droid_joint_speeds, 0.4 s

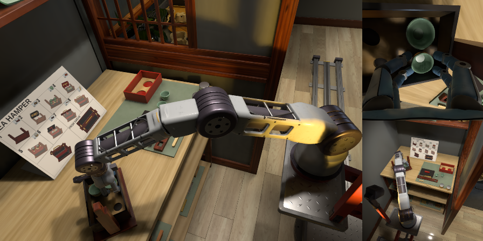R joints -30 60 50 -14 67 81, 1002 334 57, 16 -16 -97, 67 -71 23, 42, tips 19 -29 147, 18 30 147, -18 30 147, -18 -28 147. Torso joints 338. Base. Camera 513 635 856, 32 -61 -72, -93 -36 -10

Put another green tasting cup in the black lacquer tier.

[0.00, -0.04, -0.04, 0.01, 0.07, -0.02, 0.65, -0.003, 0.001, 0.000, 0.000, 0.000, 0.000, 0.000, 0.000, 0.000, 0.000, 0.000, 0.000, 0.000, 0.000, 0.000, 0.000]
